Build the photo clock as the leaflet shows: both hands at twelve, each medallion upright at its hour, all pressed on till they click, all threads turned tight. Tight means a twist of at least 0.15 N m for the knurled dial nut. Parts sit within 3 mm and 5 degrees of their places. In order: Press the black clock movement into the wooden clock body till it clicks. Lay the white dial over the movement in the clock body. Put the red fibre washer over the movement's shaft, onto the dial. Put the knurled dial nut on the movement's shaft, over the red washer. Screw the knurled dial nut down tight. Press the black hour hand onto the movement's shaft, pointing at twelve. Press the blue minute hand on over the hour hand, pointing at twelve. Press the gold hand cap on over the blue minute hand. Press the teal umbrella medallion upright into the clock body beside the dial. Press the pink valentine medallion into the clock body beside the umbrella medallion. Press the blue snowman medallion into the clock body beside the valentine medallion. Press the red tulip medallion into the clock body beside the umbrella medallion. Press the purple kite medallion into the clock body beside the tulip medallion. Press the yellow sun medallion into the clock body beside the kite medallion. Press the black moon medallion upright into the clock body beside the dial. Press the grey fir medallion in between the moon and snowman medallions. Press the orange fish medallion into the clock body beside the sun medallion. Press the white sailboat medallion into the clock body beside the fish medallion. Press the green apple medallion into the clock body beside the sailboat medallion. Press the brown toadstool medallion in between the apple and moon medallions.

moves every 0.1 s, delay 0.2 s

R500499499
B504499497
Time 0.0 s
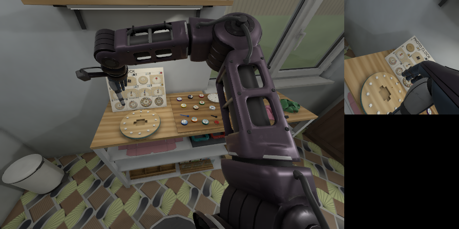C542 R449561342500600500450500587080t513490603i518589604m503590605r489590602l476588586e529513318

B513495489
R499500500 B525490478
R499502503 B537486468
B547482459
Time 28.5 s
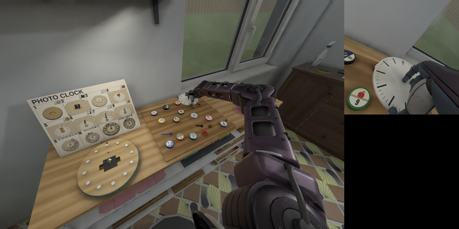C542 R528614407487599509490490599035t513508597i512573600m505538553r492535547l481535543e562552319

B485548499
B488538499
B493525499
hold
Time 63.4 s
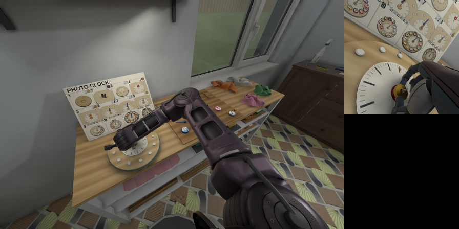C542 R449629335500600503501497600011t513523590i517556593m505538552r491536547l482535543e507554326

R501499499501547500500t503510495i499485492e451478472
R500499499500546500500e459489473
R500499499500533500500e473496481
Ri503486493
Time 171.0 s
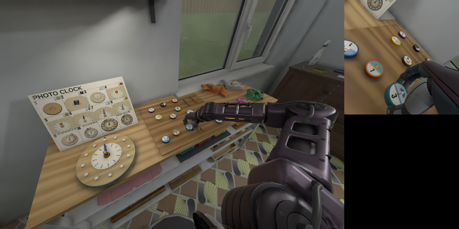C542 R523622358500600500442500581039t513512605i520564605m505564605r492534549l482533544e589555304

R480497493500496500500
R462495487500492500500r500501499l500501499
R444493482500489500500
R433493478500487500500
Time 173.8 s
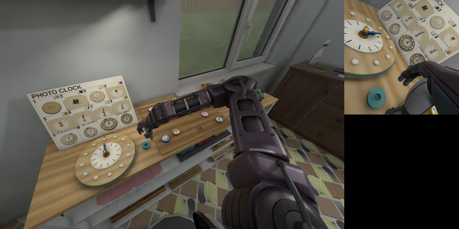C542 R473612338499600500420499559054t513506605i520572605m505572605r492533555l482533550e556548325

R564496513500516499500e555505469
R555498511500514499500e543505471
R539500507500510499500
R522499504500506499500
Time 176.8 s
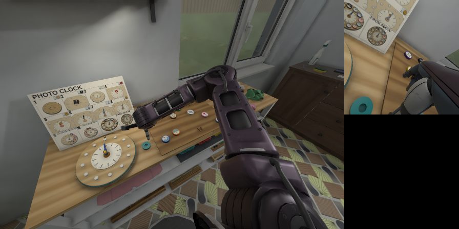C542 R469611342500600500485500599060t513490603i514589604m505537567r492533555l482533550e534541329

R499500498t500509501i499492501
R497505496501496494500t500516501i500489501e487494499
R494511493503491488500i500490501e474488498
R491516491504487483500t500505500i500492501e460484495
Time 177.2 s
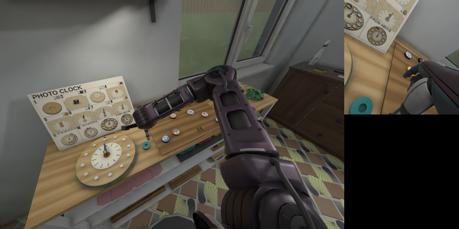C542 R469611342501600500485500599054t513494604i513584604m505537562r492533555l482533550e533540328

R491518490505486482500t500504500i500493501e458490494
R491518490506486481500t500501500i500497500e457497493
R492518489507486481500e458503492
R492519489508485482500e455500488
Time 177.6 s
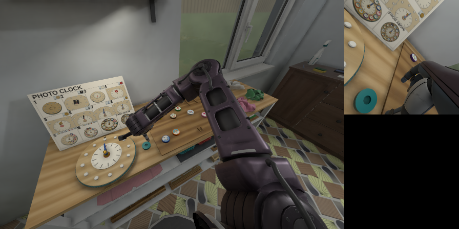C542 R467618339522597507468500595037t513505604i513573606m505537562r492533555l482533550e517536326

R492519489509485482500e454502485
R492517490509487485500e460507486
R494514491508489488500
R497508494505493492500
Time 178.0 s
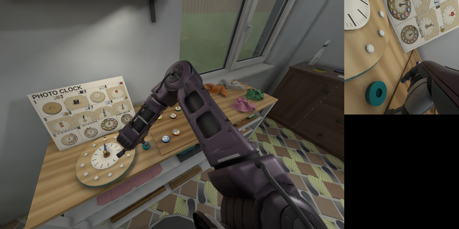C542 R464625336542587524450500587037t513505604i513574605m505537562r492533555l482533550e501538321

R499503497
hold
hold
hold
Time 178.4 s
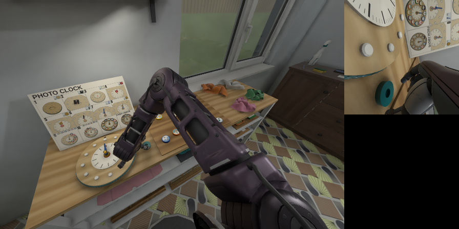C542 R463628335548582533443500582037t513505604i513574605m505537562r492533555l482533550e496540320

hold
hold
hold
R501499499
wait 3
R499507499
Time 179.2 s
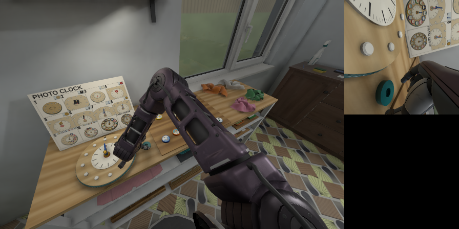C542 R464628335548582532444500583037t513505604i513574605m505537562r492533555l482533550e496540320

R499515499
R499518499
R499514499
hold
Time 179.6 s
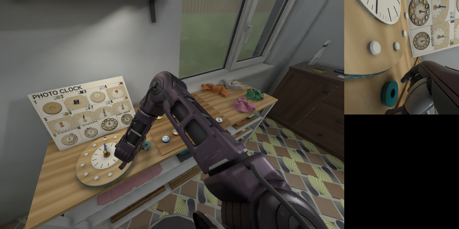C542 R464632335548582532444500583037t513505604i513574605m505537562r492533555l482533550e495544320

R500502499
R500500499
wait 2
Rt500504500i500494500
hold
Rt500504500i500494500
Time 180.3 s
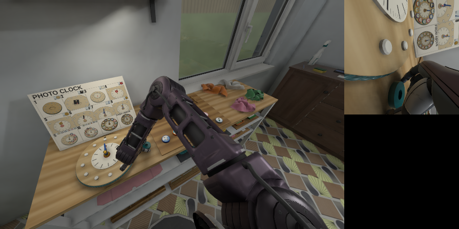C542 R463634335548582532444500583037t513505604i513573605m505537562r492533555l482533550e495545320

Rt500504500i500495500
Rt500504500i500495500
Rt501504500i500495500
hold
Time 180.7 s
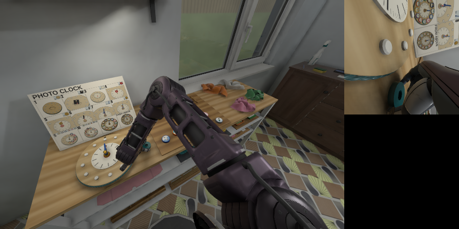C542 R463634335548582532444500583029t512510604i513566605m505537562r492533555l482533550e495545320

Rt501512499i501489499m501500498r500501498l500500499
Rt501520497i502481496m501500497r500500497l500500498
Rt502521496i503480495
R500496499500500501500t502522496i503478495m500500497r500500498l501500498
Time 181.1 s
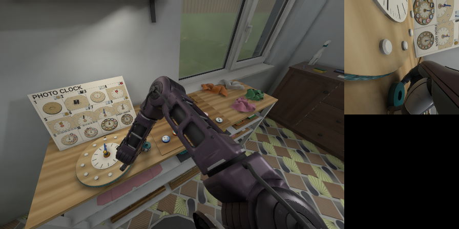C542 R463634335548582532444500583026t512512604i512564605m506537560r492534553l482533548e495545320

R500489499499500502500r500500498l501500498
R501480501496500506500t501519496i501482496m500500497r500500498e517480505
R502473502491500513500t501513498i500488498r500500498l500500498e534473510
R505474506487500519500t500510499i500490499m500500497r500500498l500500498
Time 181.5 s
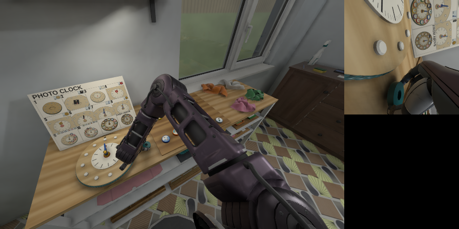C542 R464631335545584531443500583025t512512604i513564605m506537557r492534551l483533546e498542321

R507481512485500521500t501511499r500500498e565493518
R509490519485500521500t501514498i502486497m500500498r500501498l500500498e571510517
R510495524485500522500t501516498i502484497m500501498e575524513
R511498526486501522500t501518497i503482496l500501499e572530507
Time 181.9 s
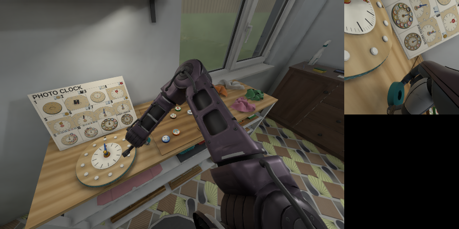C542 R465623339521597513443501582026t513512604i512565606m506537554r492534549l482533544e520538327

R512500526486501522500t501520496i502480495r500501499e567532500
R512500526486500521500t501522495i502478494e556526495
R512501527485500522500l500501499
R512500526485500522500r499501499
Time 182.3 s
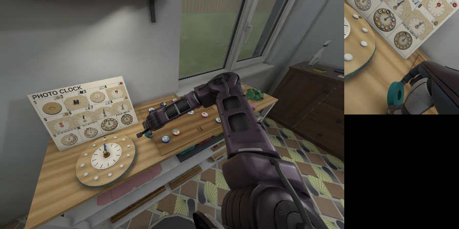C542 R468622348492600494444501583026t513513604i512564605m506538553r492535548l482534543e545548328

R511501525485500521500e522507494
R510500523487500520500t500519497i503481496e513507496
R508500521489500518500t500517497i503483496e513515496
R507501518491501515500t500515498i503485498
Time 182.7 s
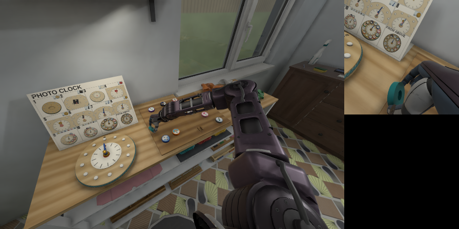C542 R471623357465590474443502582026t513513604i512564605m506538553r491536547l482535542e554552326

R505503514491500515500t500511498i502489498
R504506509489500517500t500510499i501490499
R504509505488500518500t501512499i501488498
R503510502489500518500t501515498i501485497
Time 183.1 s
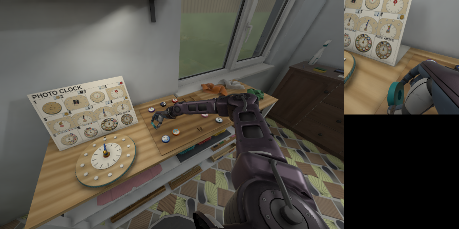C542 R473624364447577464444501583026t512512604i513565605m506538553r491536547l482535542e559566323

R501507500492500515500t501514498i502486497
R500504499495500509500t501514498i502485497
Rt501510499i501490499
hold
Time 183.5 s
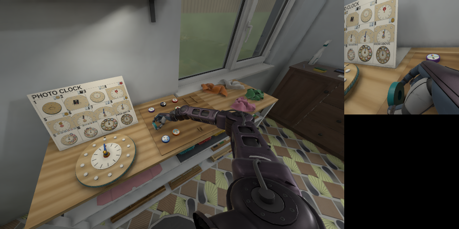C542 R474627364434560455444500583026t512512605i513564605m506538553r491536547l482535542e560579320

hold
Ri501489498
hold
hold
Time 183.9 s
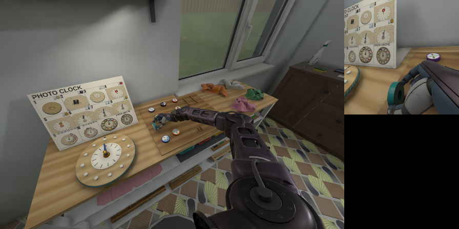C542 R474627364434560455444500583026t512512605i513565606m506538553r491536547l482535542e559580320

R499499498
hold
R499499499
hold
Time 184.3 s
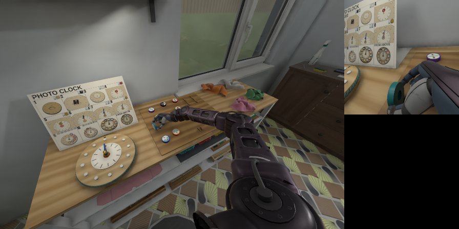C542 R473626364434560455444500583026t512512605i513564605m506538553r491536547l482535542e560580320

hold
R500501499
R500503499499500501500
R500504499499500502500
R500504499499500502500
hold
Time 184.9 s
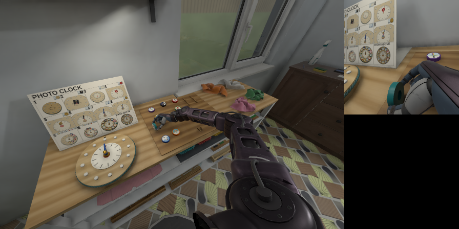C542 R473627364433559454444500583026t512512605i513564605m506538553r491536547l482535542e559581319

R500500499499500501500
hold
R499500499500500500500
hold
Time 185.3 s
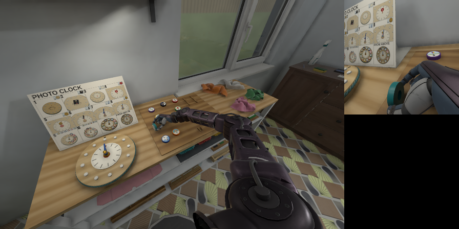C542 R474628364432557454444500583027t512512605i513564605m506538553r491536547l482535542e559582319

hold
Rt500505499i500495499
Rt499500500i500500501
Rt500498500i500502500
R500499499t500496500i500504500
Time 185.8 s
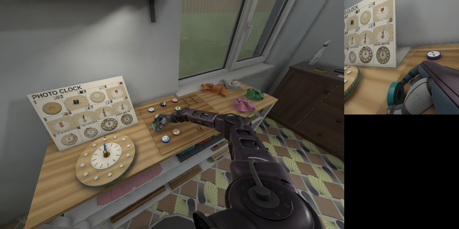C542 R474628364432557454444500583027t513511604i513565605m506538553r491536547l482535542e558582319

Rt500492500i500508499m500499502r500500501l500500501
Rt500495500m500499505r501497503l500498504
Rm500498506r500498505l500499503
Ri500501500m500499506r500499503l501499505
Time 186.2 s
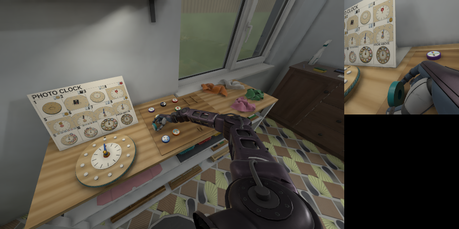C542 R474628364432557454444500583036t512506605i512571605m506537554r491536547l482535543e559582319

Rm500500504r500500502
Rm500501503r500501503l501499503
R501497499502500498500l500499502
R503494501504500494500r500501503l500500501
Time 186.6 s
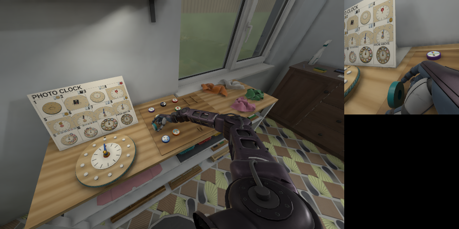C542 R474628364432557454444500583038t512505605i513574605m506536561r492534552l482533548e559582319

R503491501508500488500r500500502l500500501
R499491499512500482500
R496492497515500477500e497457512
R495492496517500475500e490449513
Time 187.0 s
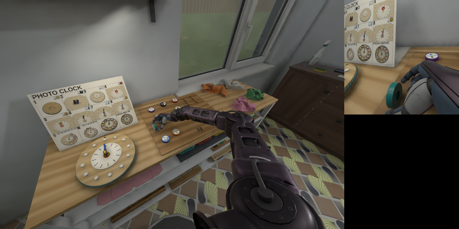C542 R475627365439568458444500583038t512505605i513573605m506537562r492534555l482533550e560574321

R495492496518500474500
R495494495518499474500
R494496495518500473500
R493497495519501472500
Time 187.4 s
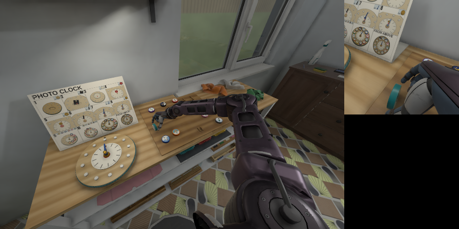C542 R474625364466591476443500582038t512505605i513573605m506537562r492534555l482533550e554556326

R492498496520501472500
R491498495520500472500e459489507
R491500494520500471500
R491501493520500471500
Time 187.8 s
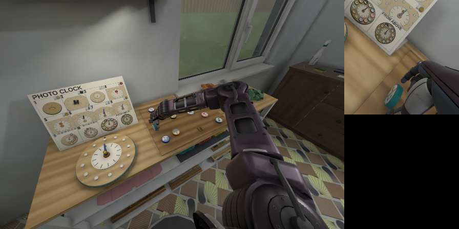C542 R472624363506600504444500583038t512505605i513573605m506537562r492534555l482533550e543551329

R492503494520500470500
R493505494519500470500e444503497
R494507495519500471500e443506493
R495507494517500475500e444503489
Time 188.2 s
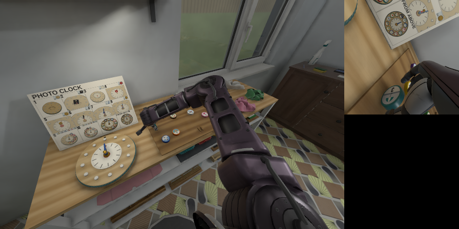C542 R471624362538589526443500582038t512505605i513573605m506537562r492534555l482533550e523549329

R497506495513500480500e449497486
R498501497508501488500e466494489
hold
R500500499
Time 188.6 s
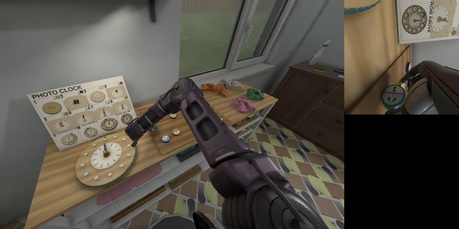C542 R470626362562566543443500582038t512505605i513573605m506537562r492534555l482533550e505549325

hold
hold
hold
R501502500
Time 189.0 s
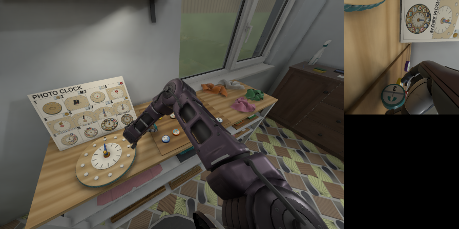C542 R470627362564564543444500583038t512505605i513573605m506537562r492534555l482533550e504549325

R503503501500499500500
R504504502
R504504501
hold
hold
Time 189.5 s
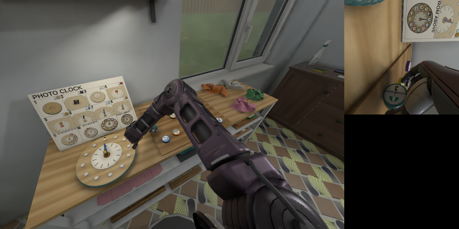C542 R471628363563564543443500582038t512505605i513573605m506537562r492534555l482533550e505550325

R500499499
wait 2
Rt500504500i500494500
hold
Rt500504500i500494500
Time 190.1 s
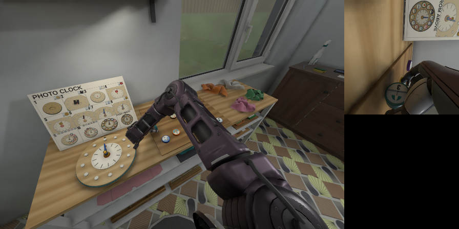C542 R472629363563564543443500582037t512505605i513572605m506537562r492534555l482533550e505551325

Rt500504500i500495500
Ri500495500
Rt500504500i500495500
Ri500497500
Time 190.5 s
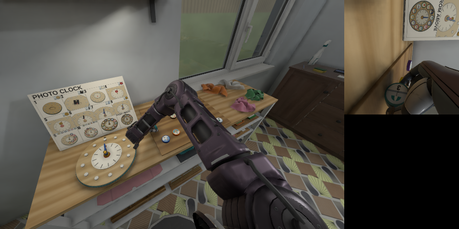C542 R472629363563564543443500582029t512510605i512566605m506537562r492534555l482533550e505551325

Rt501511499i501490499m500500499r500500499l500500498
Rt501519497i502482496m500500497r500500497l501500498
Rt502521496i503480495
R500497499499499502500t502523495i503478494m500500497l501500498
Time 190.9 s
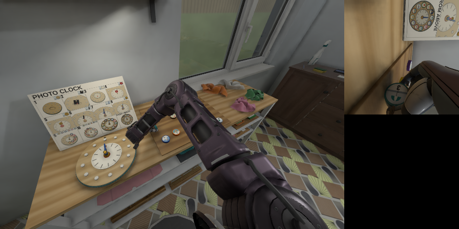C542 R472629363563564543443500582026t513511604i512564605m506537561r492534554l482533549e505551325

R501492500496498506500m500500497r500500498
R504490501491496512500r500500498l500500498
R506492502486493517500m500500497r500500498l500500498
R508495503483490521500e565500511
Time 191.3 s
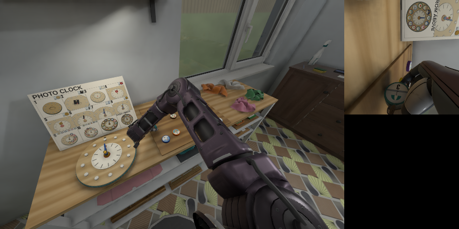C542 R472627363557571541441500581025t513513604i513563605m506537557r492534551l483533547e511548327

R508496504482489522500m500500498r500500498l500501498e572509507
R509497504481489521500m500500498r500500498e568516502
R509497504480488520500e558511497
R508497504479488519500
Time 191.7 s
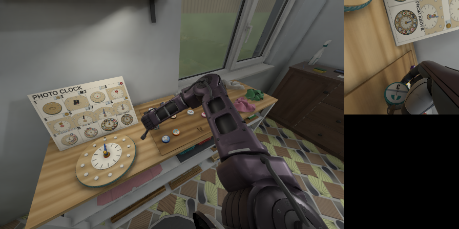C542 R474626364526593525429501571025t513513604i513563605m506537554r492534549l482534544e535549329

R507500504479489519500m500501499r500501499l500501499e534503494
R505501504478489518500e524509495
R504503504479490516500e518518496
R502504504480491515500e511530497
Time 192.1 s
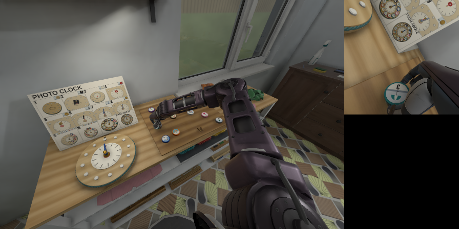C542 R476626365504600502420502560025t513513604i513563605m506538553r492535548l482534543e549552328

R501506504478490515500r499501499e505542496
R501506503477489515500
R501507502475488514500
R500507502476489513500
